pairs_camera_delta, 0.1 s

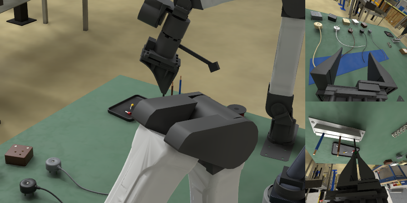R 33 -32 1326, -39 82 41, -6 43 -90, 6. L -157 227 783, -47 -11 88, 83 -39 40, 75. Camera 679, 4 -89 -46

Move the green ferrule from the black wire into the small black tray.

R: position x=+0 y=-6 z=-3 rotation rx=+0.1 ry=+0.0 rz=-0.1 grip=-4
